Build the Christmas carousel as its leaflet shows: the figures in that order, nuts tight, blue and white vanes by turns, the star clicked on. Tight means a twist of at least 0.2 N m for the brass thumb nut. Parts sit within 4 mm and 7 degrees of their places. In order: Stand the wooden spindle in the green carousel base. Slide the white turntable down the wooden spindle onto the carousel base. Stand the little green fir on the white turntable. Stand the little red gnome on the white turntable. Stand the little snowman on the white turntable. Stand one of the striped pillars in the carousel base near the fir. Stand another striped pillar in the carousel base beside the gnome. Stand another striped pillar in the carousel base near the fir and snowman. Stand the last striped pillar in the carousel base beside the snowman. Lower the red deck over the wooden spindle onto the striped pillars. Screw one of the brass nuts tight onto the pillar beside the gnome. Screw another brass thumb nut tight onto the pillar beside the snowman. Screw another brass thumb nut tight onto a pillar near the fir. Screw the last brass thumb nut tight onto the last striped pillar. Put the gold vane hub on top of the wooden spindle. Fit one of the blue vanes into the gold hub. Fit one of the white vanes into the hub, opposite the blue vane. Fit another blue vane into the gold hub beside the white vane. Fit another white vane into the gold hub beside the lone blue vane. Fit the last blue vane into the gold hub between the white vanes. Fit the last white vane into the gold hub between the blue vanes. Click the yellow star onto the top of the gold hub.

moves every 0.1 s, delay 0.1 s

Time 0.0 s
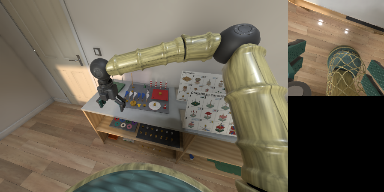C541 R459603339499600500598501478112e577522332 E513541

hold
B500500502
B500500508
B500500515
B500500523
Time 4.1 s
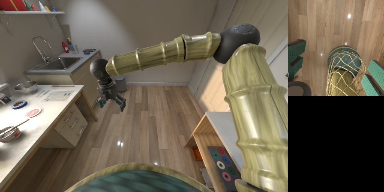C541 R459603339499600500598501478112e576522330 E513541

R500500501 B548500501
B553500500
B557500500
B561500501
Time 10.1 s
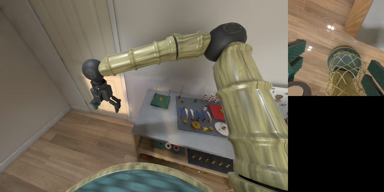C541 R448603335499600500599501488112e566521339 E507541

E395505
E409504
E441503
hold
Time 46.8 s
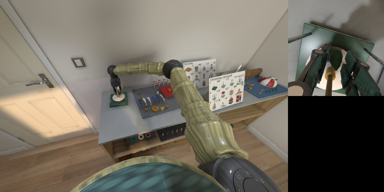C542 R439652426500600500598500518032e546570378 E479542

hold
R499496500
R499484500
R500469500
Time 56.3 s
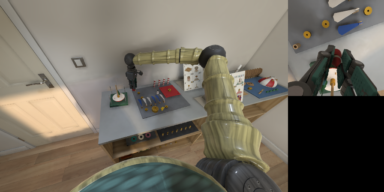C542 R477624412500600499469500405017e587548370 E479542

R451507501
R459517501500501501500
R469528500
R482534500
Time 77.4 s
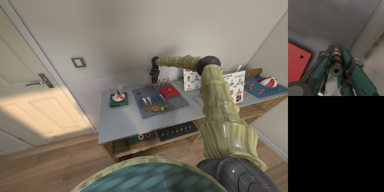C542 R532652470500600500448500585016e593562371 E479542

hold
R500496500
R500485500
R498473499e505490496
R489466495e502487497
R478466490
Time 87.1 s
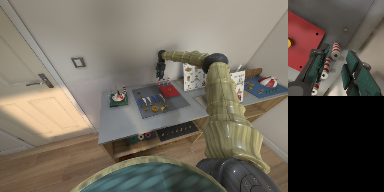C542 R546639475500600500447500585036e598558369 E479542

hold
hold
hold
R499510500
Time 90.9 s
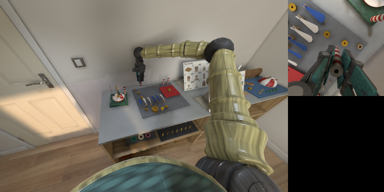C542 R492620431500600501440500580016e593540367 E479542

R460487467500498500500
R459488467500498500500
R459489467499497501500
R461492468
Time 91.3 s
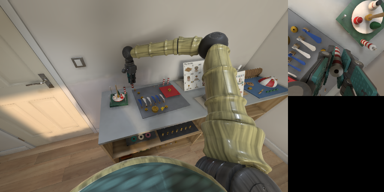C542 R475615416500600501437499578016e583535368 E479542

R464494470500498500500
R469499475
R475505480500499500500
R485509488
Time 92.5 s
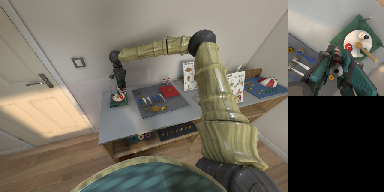C542 R458617402499600501435499576016e571533369 E479542

R504504502
R502504501
R500504500
R500504500
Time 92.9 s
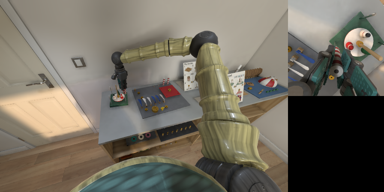C542 R460619403498600501435497576016e573534369 E479542

R500504500
hold
hold
hold
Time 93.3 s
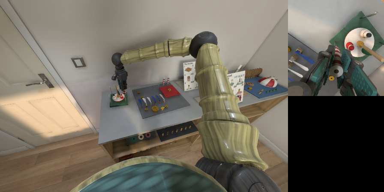C542 R460621403498600501435498576016e573534369 E479542

R500512499
R500524499
R499530500
R499530500
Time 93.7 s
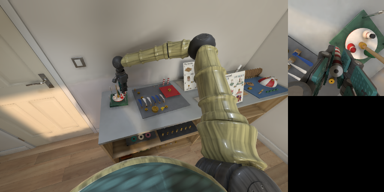C542 R460627403498600501435498576016e572537370 E479542

R500530499
R500530499
R500528500
R500525500
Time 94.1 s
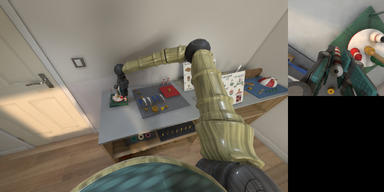C542 R460641403498600501435498576016e570542372 E479542

R500518499e499511503
R499510499e500508502
R500505500
hold
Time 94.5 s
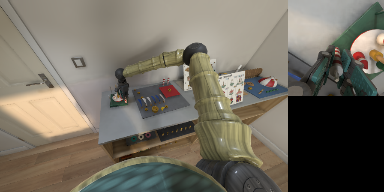C542 R460648403498600501435497576016e569547374 E479542

hold
R500501500500500500514
hold
hold
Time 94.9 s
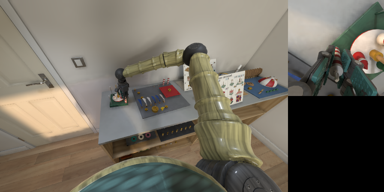C542 R460648403498600501435497576028e569547374 E479542

R500500499
hold
R500499500
R500491500
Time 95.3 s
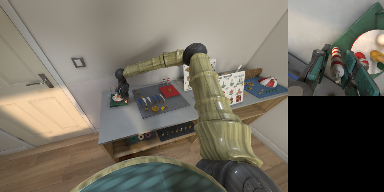C542 R460648403498600501435497576030e569547374 E479542

R500479500
R502468502
R507462505
R517464513500502500506
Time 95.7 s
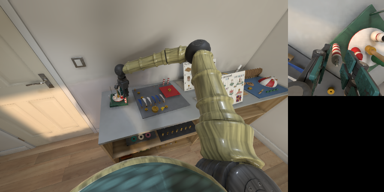C542 R461636404498600502435497576030e573541372 E479542

R529473523499504500500
R538483529499505499500
R542491531500505499500e529504495
R542496531500505499500
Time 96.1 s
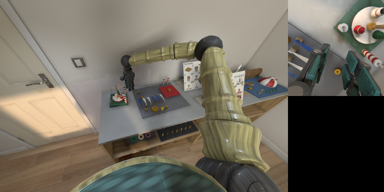C542 R474627414498600501440498580036e581538369 E479542

R542500531500505500500
R542501532500505500500
R542502532500505499500
R542502532500505499500
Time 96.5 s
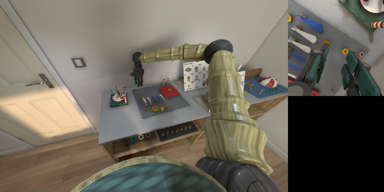C542 R495628430498600501447498585036e594542367 E479542

R541502531500505499500
R542502531500505499500
R542502531500505499500e514510497
R542502532500505500500
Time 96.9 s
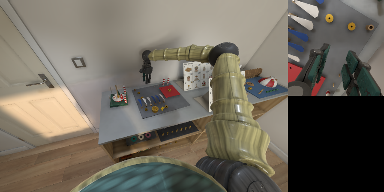C542 R512629443499600500452499588036e600544365 E479542

R542502532501505500500
R541502531501505499500
R541502531500505499500
R541502532500505499500
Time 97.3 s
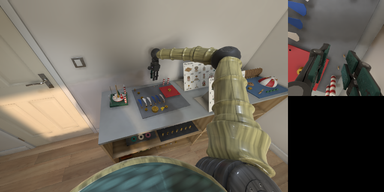C542 R530629457499600500459500591036e604548365 E479542

R542503532501505499500
R541505531501505499500
R538507529501505499500
R532509525501504499500
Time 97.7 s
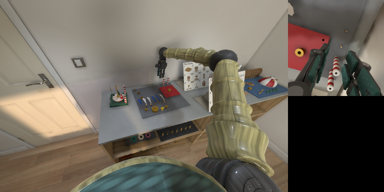C542 R549631471499600500467500594036e604552366 E479542

R526512520500503499500
R517513514500502500500
R508513507501501500500
R502508502
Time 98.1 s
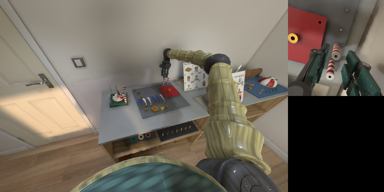C542 R559637479499600499471501596036e600558368 E479542

R500503499
hold
hold
hold
R498510500500500499500
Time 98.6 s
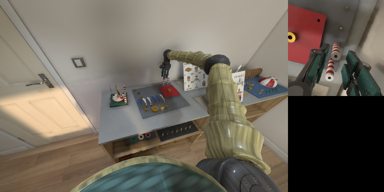C542 R560639479499600500471500596036e601559368 E479542

R498520500
R498524500
R500523500
R500518499
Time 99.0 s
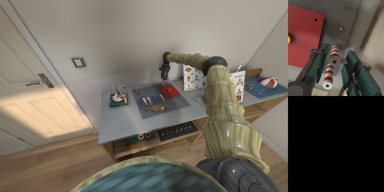C542 R559646479500600500471500596036e599562369 E479542

R500511499
R500505499
hold
hold
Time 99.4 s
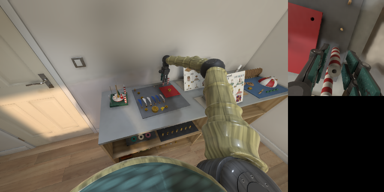C542 R559652479500600500471500596036e599565370 E479542

R499499499500500500475
hold
hold
hold
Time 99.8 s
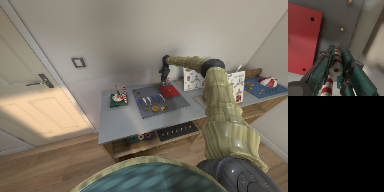C542 R559652479500600500471500596015e599565370 E479542

hold
R500499500500500500495
R500499500500500500504
hold
R499498499
hold
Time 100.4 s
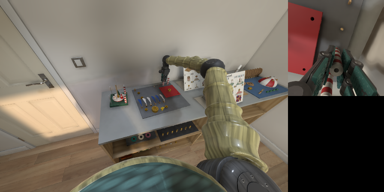C542 R559652479500600500471500596015e599565370 E479542

R499491500
R499479500
R495466498
R488459495501501500500
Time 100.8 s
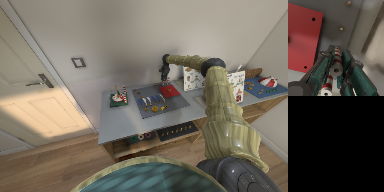C542 R559648479500600499471501596015e599563369 E479542

R477461491
R464468487e495484499
R455476485499501500500e491487500
R451482483
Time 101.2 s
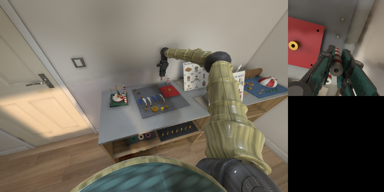C542 R550632476500600501471499596015e599554368 E479542

R450486482500501500500
R449490482500501500500
R450491482
R449491482500501500500
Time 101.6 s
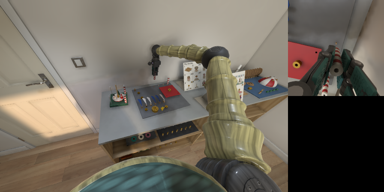C542 R528626468501600500473500596015e593549369 E479542

R450492482
R450492482500501500500
R449492482
R449492482500502501500
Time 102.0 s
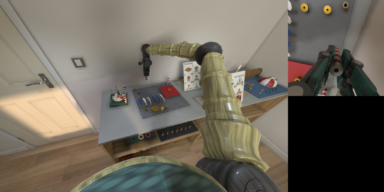C542 R506622460501600500474500597015e583545371 E479542

R449492482
R450492482500501500500e472497504
R450492482
R450492482500501500500
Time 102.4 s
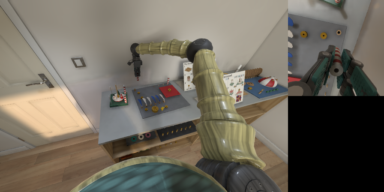C542 R481619452501600500477500597015e567542373 E479542

R449492482
R449492482500501501500
R449492482
R450492482500501500500
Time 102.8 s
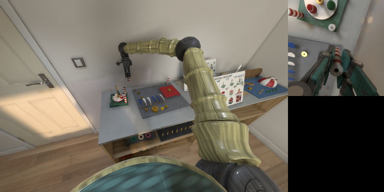C542 R462616445500600500478500598015e556540373 E479542

R450493482500501500500
R449493482500501500500
R450495482500501500500
R452498483
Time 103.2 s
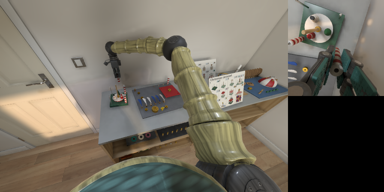C542 R440612437501600500479500598015e539539372 E479542

R457502485501501501500
R465506487
R477509491
R488510495500501500500
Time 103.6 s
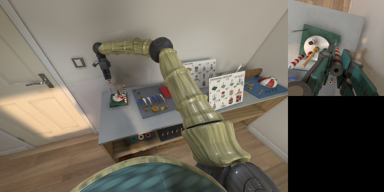C542 R421613430500600500481500598015e523540369 E479542

R496508499
R500504500
hold
hold
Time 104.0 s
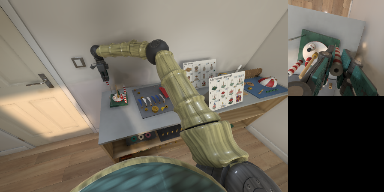C542 R418617429500600500482500598015e520542369 E479542

hold
R503503500500500501500
R507505501500500502500
R508505501500500503500
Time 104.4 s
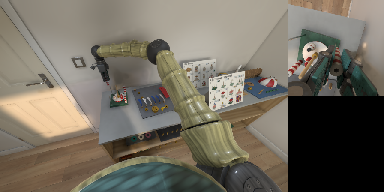C542 R419618429500600500482500598015e521542369 E479542

R507504500
R504504500
R500504500
R499505500
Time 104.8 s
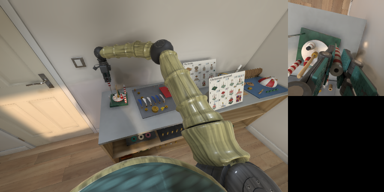C542 R421620430497600500482499598015e526543371 E479542

R500504500
hold
hold
R500499499
hold
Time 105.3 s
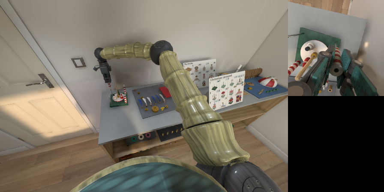C542 R421621430497600500482499598015e525543371 E479542

R500502500
R500512500
R500523499
R499529499
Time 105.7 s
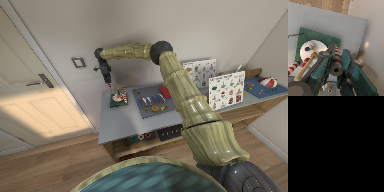C542 R421623430497600500482499598015e525544371 E479542

R499530500
R500530500
R500530499501500501500
R500529499
